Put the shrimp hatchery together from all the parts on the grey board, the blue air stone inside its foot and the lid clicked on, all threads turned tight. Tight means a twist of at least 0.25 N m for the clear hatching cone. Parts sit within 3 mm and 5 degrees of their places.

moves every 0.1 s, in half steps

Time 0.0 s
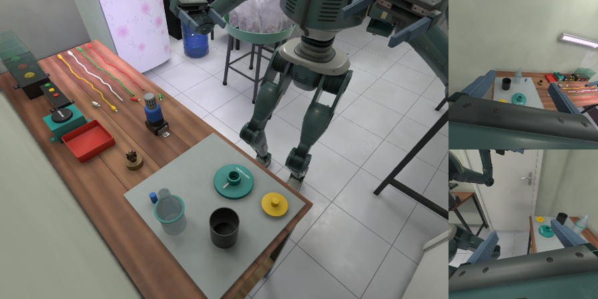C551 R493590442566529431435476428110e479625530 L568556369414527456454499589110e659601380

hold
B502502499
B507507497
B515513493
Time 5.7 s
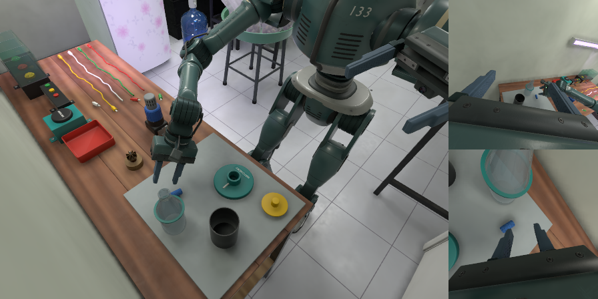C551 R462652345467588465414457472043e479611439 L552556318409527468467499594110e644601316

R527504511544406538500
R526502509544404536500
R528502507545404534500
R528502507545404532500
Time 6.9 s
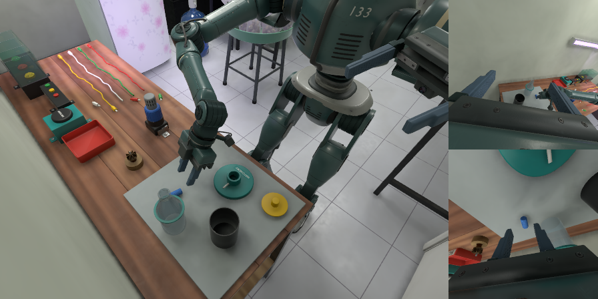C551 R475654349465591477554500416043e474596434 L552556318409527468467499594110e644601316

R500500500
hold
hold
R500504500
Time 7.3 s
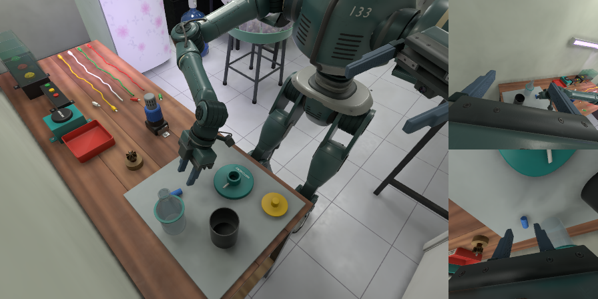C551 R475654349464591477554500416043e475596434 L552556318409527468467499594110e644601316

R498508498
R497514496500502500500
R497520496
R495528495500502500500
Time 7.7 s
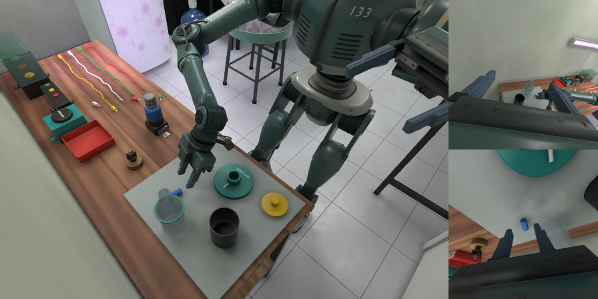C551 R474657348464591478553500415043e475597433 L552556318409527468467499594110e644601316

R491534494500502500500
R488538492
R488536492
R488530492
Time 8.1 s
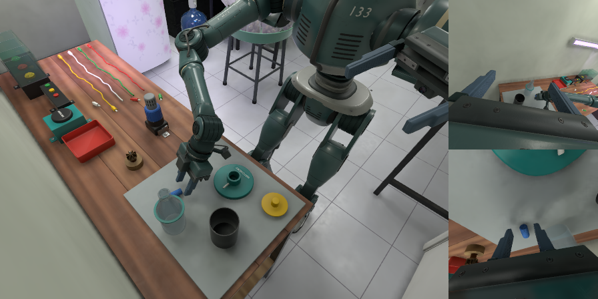C551 R472664347464591478552500415043e477600432 L552556318409527468467499594110e644601316

R491524496500500500470
R493514497
R496506499
R500502498
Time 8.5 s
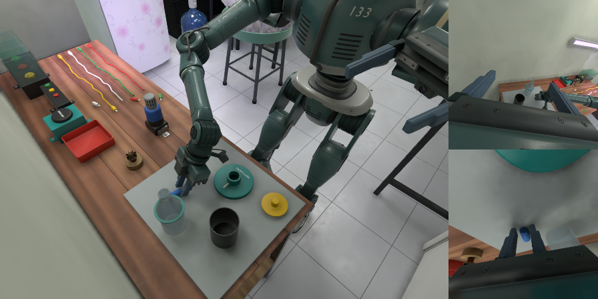C551 R471667346464591478552500415021e478602431 L552556318409527468467499594110e644601316

hold
hold
R500500500
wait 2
R500494500498502500500
R500486500496506499500
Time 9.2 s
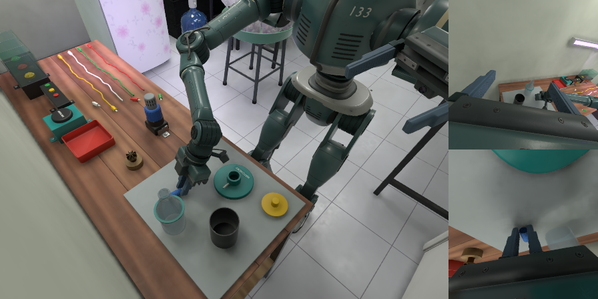C551 R471667346464590478552500415017e478602431 L552556318409527468467499594110e644601316

R500472498485518497500
R500462498473532495500
R504452499455548490500
R508448500440560483500
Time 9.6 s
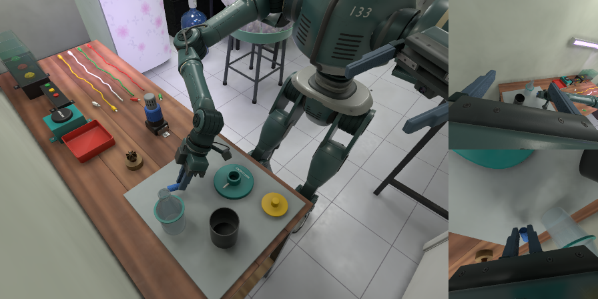C551 R471659346462587469532481407017e476602436 L552556318409527468467499594110e644601316

R517450505430566473500
R524456508425566462500e500550571
R533464512425562451500
R538472517428558443500
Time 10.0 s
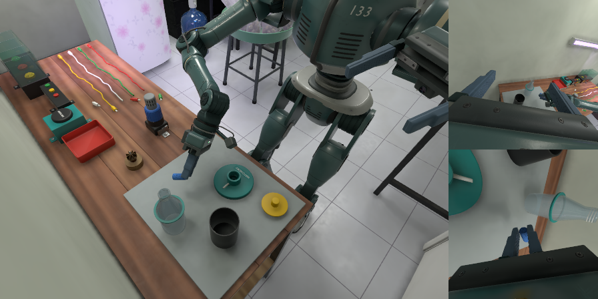C551 R477649348464573442472432432017e475610450 L552556318409527468467499594110e644601316

R543482520432552436500
R545488520435546429500
R547494521440540420500
R547494523445534415500
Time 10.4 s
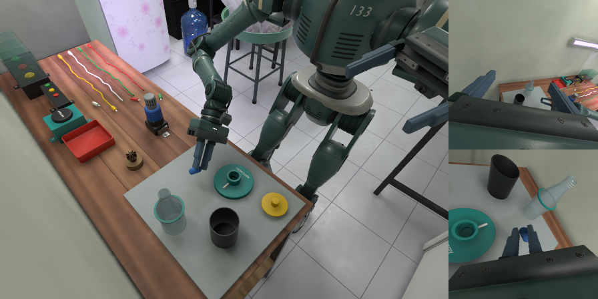C551 R486646353478558422421442478017e481623467 L552556318409527468467499594110e644601316

R548496525453528413500
R553496530461522416500
R560498537472514430500
R568502544482510449500
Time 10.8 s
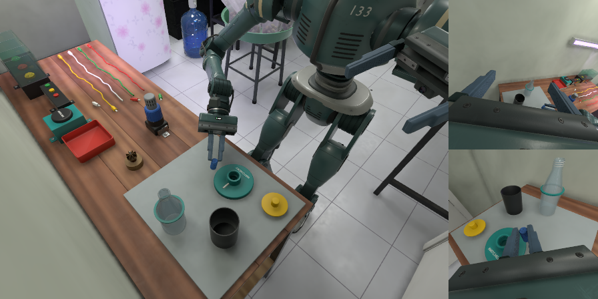C551 R497645360495545411400491500017e491631481 L552556318409527468467499594110e644601316

R570510547490504469500
R564514545e560528547
R547516534499500496500e556526534
R528512519e540520519
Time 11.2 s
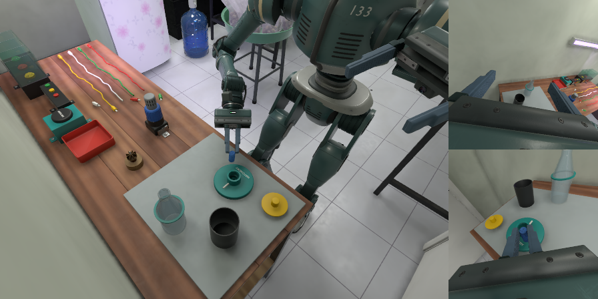C551 R509648368498542409400501502017e502637491 L552556318409527468467499594110e644601316

R512508508
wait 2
R500500500
hold
R502500498
R500500492e510510490
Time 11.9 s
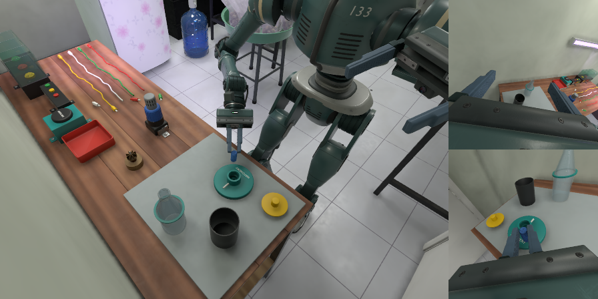C551 R510648369498542409400500502017e505638492 L552556318409527468467499594110e644601316

R500500482e518518478
R500498469e518522466
R500496459
R499498455
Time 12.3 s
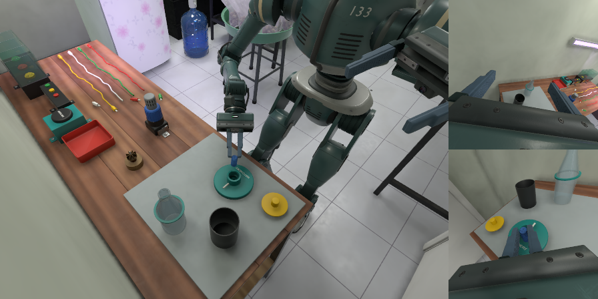C551 R510648364498542409400500502017e508642486 L552556318409527468467499594110e644601316

R500498459
R500500469
R500504482
R500510492
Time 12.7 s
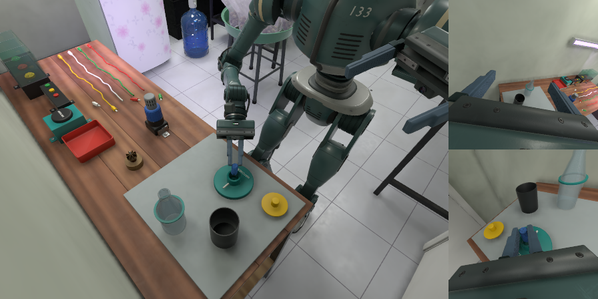C551 R510648356498542409400500502017e508644479 L552556318409527468467499594110e644601316

R500518498
R500524502
R500528502
R500528500
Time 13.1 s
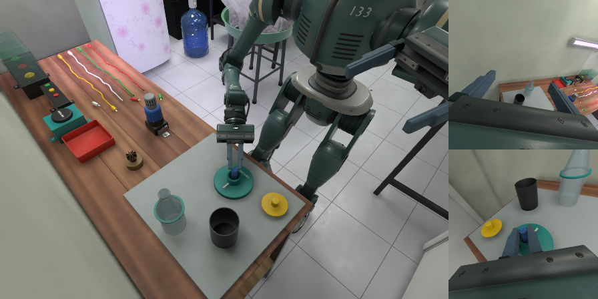C551 R510653356498542409400500502017e509644480 L552556318409527468467499594110e644601316

R500522500
R498514500
R498508500
R500504500
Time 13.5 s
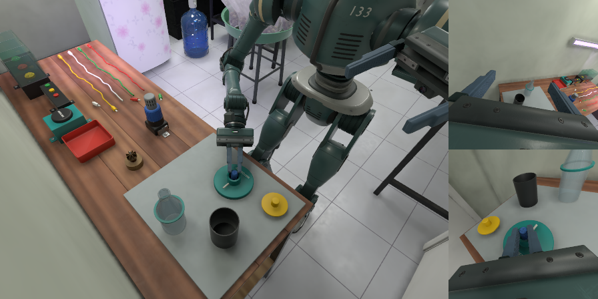C551 R510656356498542409400500502017e510644480 L552556318409527468467499594110e644601316

hold
hold
R500502500500500500510
R500502500500500500507
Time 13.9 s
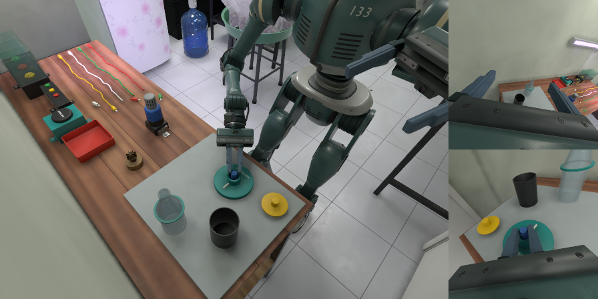C551 R510656356498542409400500502019e510645480 L552556318409527468467499594110e644601316

R500500500
hold
R501496504500500500508
R500494510
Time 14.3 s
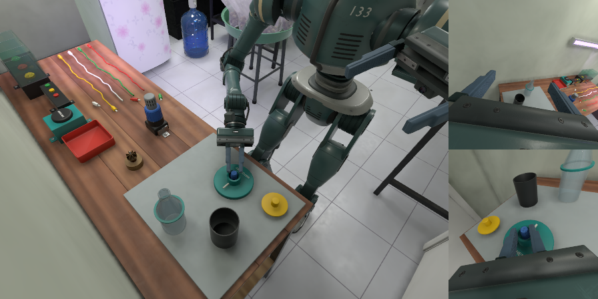C551 R510656356498542409400500502029e510645480 L552556318409527468467499594110e644601316

R498488519
R493480526498502500500e511498524
R477474519492506502500e516502521
R459470500486508501500e513504506
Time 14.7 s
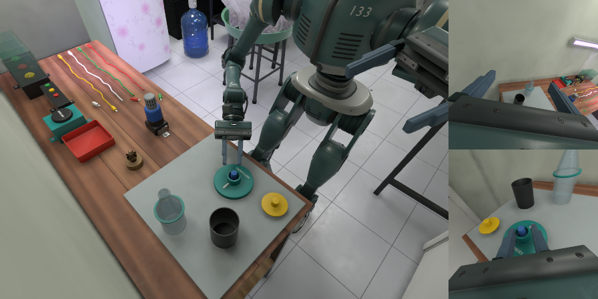C551 R507652360495539408400500505032e512644485 L552556318409527468467499594110e644601316

R436472474482512501540e520514478
R419478451478516502540e537524448
R408488436474520503540e536524432
R403496433474520505540e524516424
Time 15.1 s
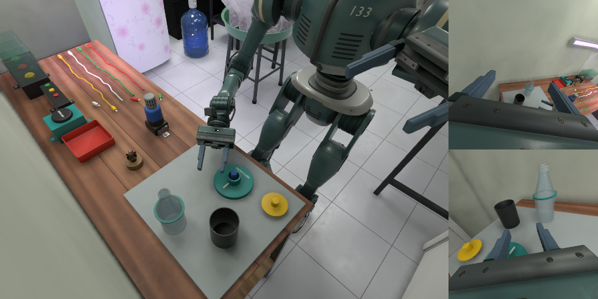C551 R489648350484523404401500516058e517648476 L552556318409527468467499594110e644601316

R409504438474520505540e510508427
R422510446479518506533e500500437
R439516459483514505500e491496453
R462516473489510504500e486494470
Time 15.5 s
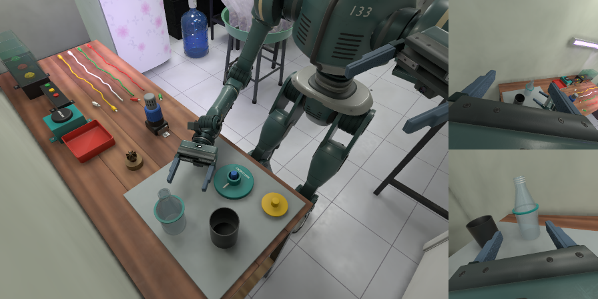C551 R476650340474510404404500526089e517648463 L552556318409527468467499594110e644601316

R481512487492506502500e491496485
R493504495
hold
hold
hold
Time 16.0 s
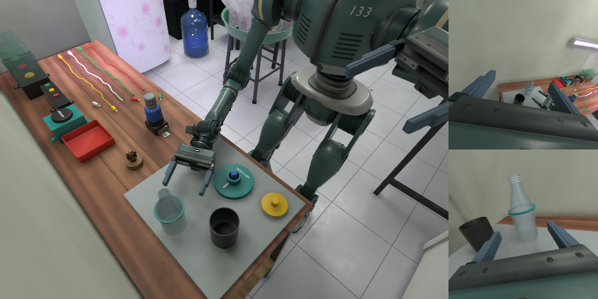C551 R473651339471507404404500529095e516647461 L552556318409527468467499594110e644601316

R497500494
R493498485
R490498469
R486498458
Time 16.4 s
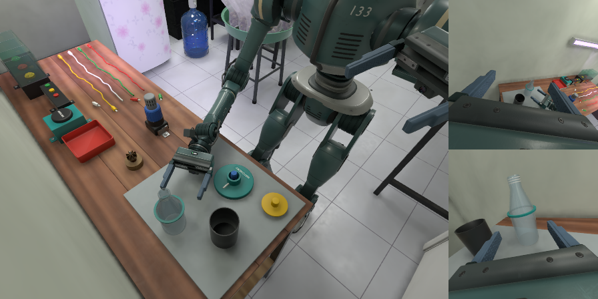C551 R472651335471507404404500529095e514647458 L552556318409527468467499594110e644601316

R482498449
R481500447
R482502450
R483502454
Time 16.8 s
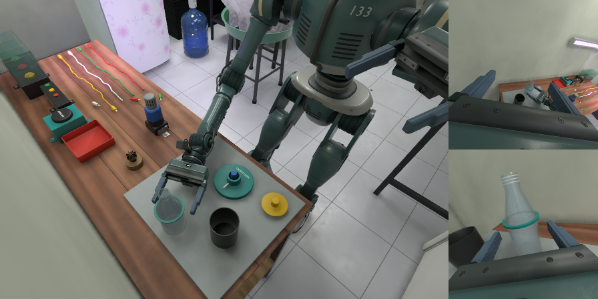C551 R468651323471506404404500529095e509642448 L552556318409527468467499594110e644601316

R486502460
R489502465502500500465
R491504475
R495502483
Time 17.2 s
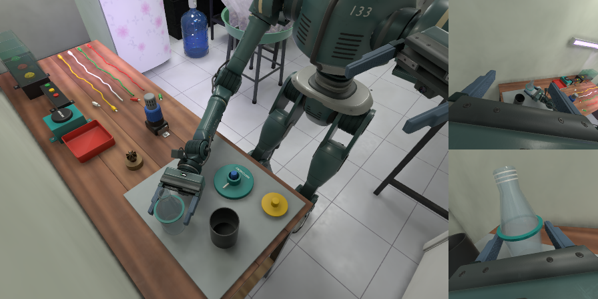C551 R466651317471507404404500529085e505638441 L552556318409527468467499594110e644601316

hold
R502500498500500500500
hold
hold
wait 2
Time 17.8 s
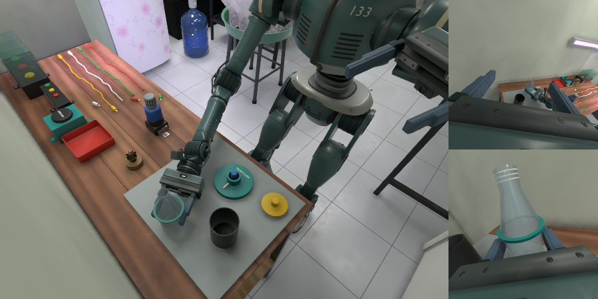C551 R466652316471507405404500529064e505637440 L552556318409527468467499594110e644601316

R500494500 L498512500501500496460
R500486500498498498500 L494528503502498491460
R504470499495490487500 L491552504505498485460
R506458501491484475500 L487572507508498478460
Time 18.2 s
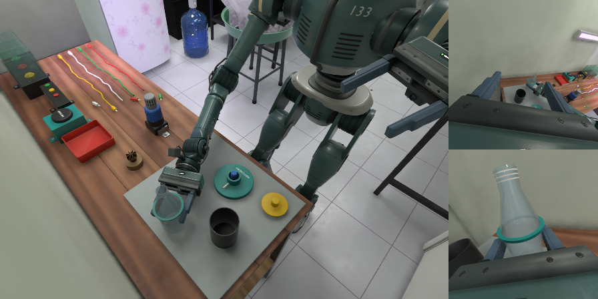C551 R466647316476507403403507525064e502636441 L551564318412535468466499594085e644602316

R511454504491478465500 L485580507510498476460
R515460505492474457500e392408521 L487574507508496476464
R514462509493474453500 L487570507508496478500
R521460514495472442500 L485576507510496476500
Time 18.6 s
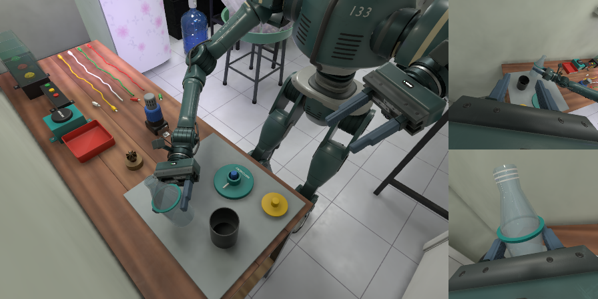C551 R470639317496505400408538506064e482620444 L548580320420551469463499593049e643603316

R530454521496470427500 L485586507511498473500
R538452527502468414500 L483596507511498471500
R548454536508470403500 L483606509512496467500
R557458540514474395500 L482612512514494465500
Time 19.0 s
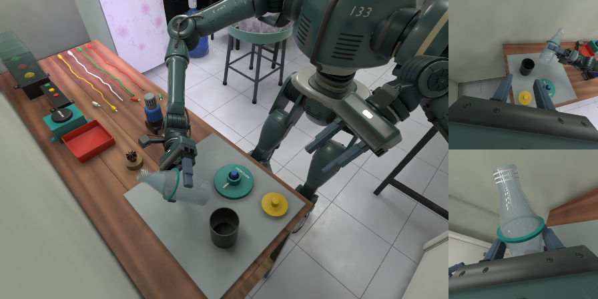C551 R478630324520503402448585492064e470596445 L544601321434570472461500592044e639607317

R564464545518478393500 L482612512515496464500
R564466547522484392500 L484608511516496466500
R564472549524492391500 L485598509514496469500
R566478548526496391500 L487578509510496476500
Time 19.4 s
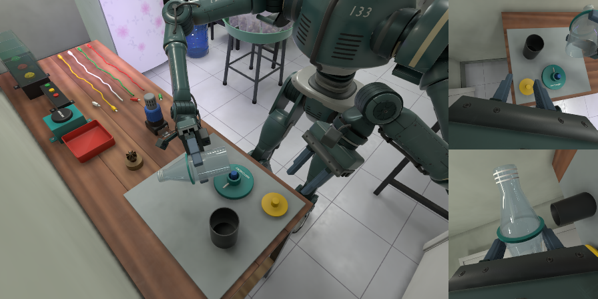C551 R491623334529499404523597506064e467588451 L541622323454586479458500591044e630612318

R566486548526500391500 L491554506507498484500
R562492547524504393500 L497530505504498491500
R563502549522506392500 L498514502
R556510546519508397500
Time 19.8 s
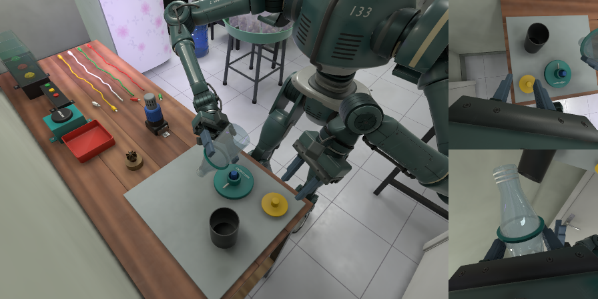C551 R504623344524495403584550518064e466593461 L540628324459589480457500590044e627614319

R548518539517508407500
R534520528512506424500
R522518518506504446500
R512514510504504469500
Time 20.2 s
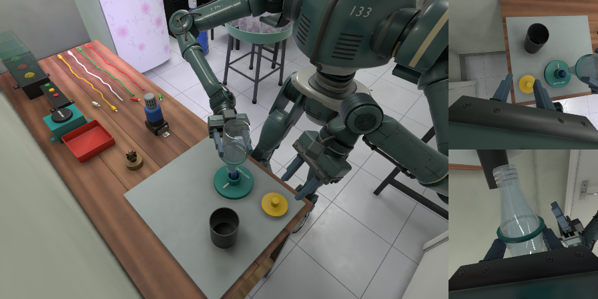C551 R510626350517493402599503517064e468601465 L540628324459589480457500590044e627614319

hold
R502500500500500498500
hold
hold
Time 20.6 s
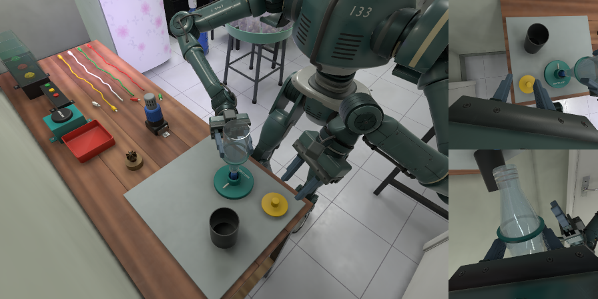C551 R510627350516493402599500516064e469602466 L540628324459589480457500590044e627614319

R500504500
R502510500
R504518501498500502500e503506493
R504524501e502508491 Le497506505
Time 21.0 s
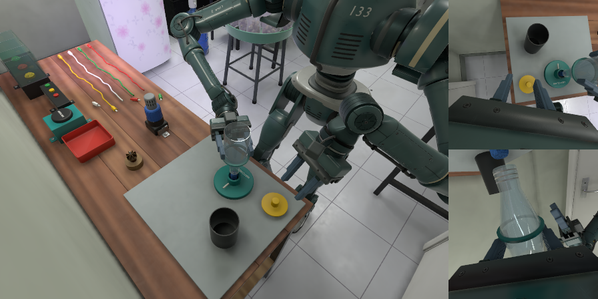C551 R511629350516492402599501516064e469603465 L540628324459589480457500590044e627614319

R502530500e504510491
R500534500
R500530500
R500526500500502500500
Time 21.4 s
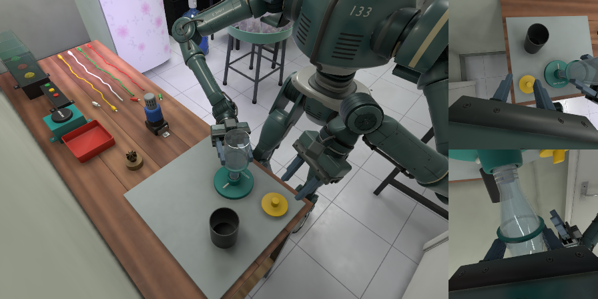C551 R511636350516492402599501516064e470606463 L540628324459589480457500590044e627615319

R498518500500512500500
R496510501500522500500
R494508499500536500500
R494506499500550502500e527548481
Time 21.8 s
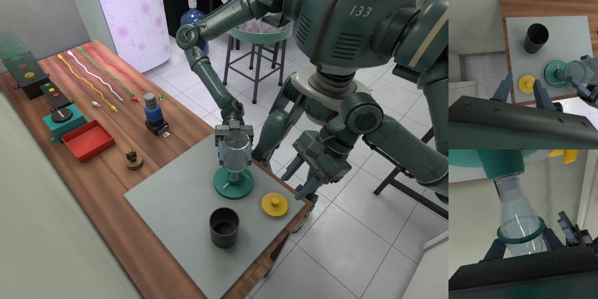C551 R510637350497491400600501497064e473611463 L540628324459589480457500590044e627615319

R492506500500558502500
R492506502502562500500
R491506504502564500500e558566450
R491506506502566500500e566564440
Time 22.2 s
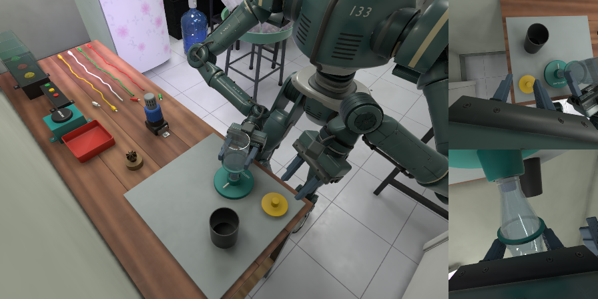C551 R507637350454491412589501454064e482624456 L540628324459589480457500590044e627615319

R491506506502566500500e575560436
R493504507502564500500e580552438
R495504507502558500500e576540440
R495504507502550500500
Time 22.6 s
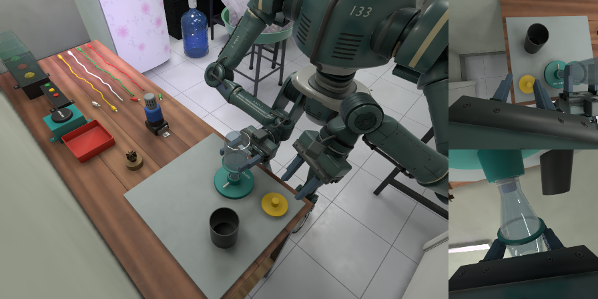C551 R506637352421491439561501421064e497634443 L540628324459589480457500590044e627615319

R497504507502536500500
R499504504500524500500e539516482
hold
R500502500502504500500
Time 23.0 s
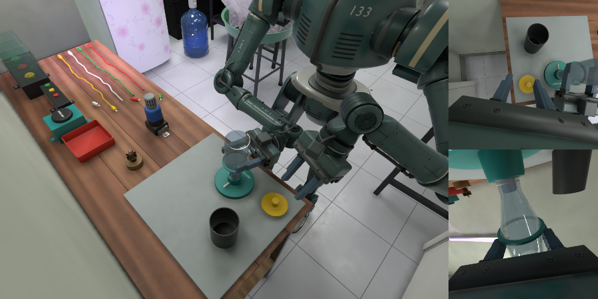C551 R505638353413491451549501413064e506637438 L540628324459589480457500590044e627615319

hold
hold
R500502498502500500510
R500502498502500500508
hold
